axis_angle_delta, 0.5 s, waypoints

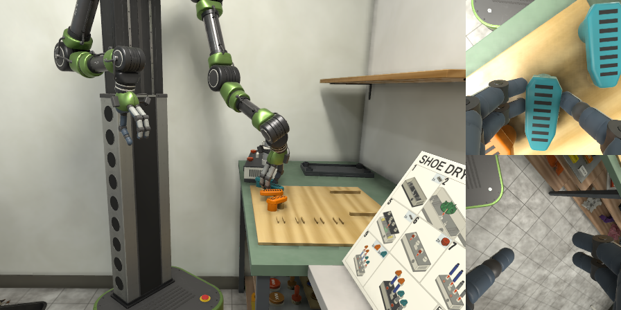R 199 -220 238, 37 0 -93, 93 0 37, 60, tips 0 -39 145, 12 38 146, -12 38 146. L 446 177 46, -24 0 -97, 0 100 0, 30, tips 0 24 145, 12 -24 147, -12 -23 146. Base. Camera 1068 -802 396, -62 76 -21, 77 64 1

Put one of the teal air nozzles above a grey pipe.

right position: 0.0 0.0 0.0; rotation: -0.60 -0.78 0.18 0.5; gripper: 6.0; thumb: 0.0 0.0 0.0; index: 0.0 0.0 0.0; middle: 0.0 0.0 0.0
left position: -0.1 0.3 5.5; rotation: 0.10 0.64 0.76 0.6; gripper: 1.5; thumb: 0.0 -1.8 -0.7; index: 0.0 1.5 -0.5; middle: 0.0 1.4 -0.4
base: 0.0 0.0 0.0
